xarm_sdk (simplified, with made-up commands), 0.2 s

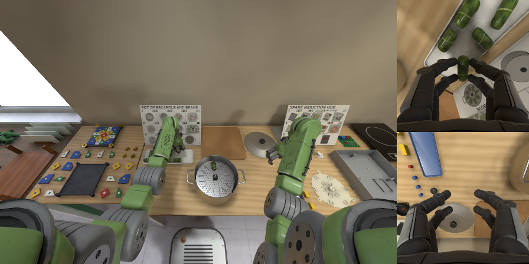R 455 -412 202, 0 0 -100, 0 100 0, 43, tips 18 -30 146, 18 30 146, -18 30 146, -18 -30 146. L 610 134 77, 5 -5 -100, 77 63 0, 20, tips 18 18 146, 18 -18 146, -18 -17 146, -18 17 146. Base. Head 0 49. Camera 113 -1 831, 65 0 -76, 0 -100 0
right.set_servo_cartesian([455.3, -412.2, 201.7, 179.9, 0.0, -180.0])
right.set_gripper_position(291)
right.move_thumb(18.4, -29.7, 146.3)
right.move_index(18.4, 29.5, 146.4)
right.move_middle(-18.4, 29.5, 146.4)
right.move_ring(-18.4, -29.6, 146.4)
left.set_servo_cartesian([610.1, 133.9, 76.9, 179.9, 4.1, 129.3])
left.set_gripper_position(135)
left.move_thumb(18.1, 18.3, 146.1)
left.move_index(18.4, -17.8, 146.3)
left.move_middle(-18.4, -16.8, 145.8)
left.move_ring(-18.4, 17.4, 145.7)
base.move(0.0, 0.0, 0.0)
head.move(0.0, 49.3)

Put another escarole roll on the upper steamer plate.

right.set_servo_cartesian([455.0, -412.2, 201.8, 179.9, 0.0, -180.0])
right.set_gripper_position(294)
right.move_thumb(18.4, -29.9, 146.3)
right.move_index(18.4, 30.4, 146.2)
right.move_middle(-18.4, 30.4, 146.2)
right.move_ring(-18.4, -29.5, 146.3)
left.set_servo_cartesian([605.4, 127.3, 102.1, 180.0, 4.0, 128.3])
left.set_gripper_position(36)
left.move_thumb(18.1, 14.8, 145.6)
left.move_index(18.4, -12.4, 144.7)
left.move_middle(-18.4, -12.4, 144.5)
left.move_ring(-18.4, 13.1, 144.4)
base.move(0.0, -0.1, 0.0)
head.move(-0.1, 49.3)
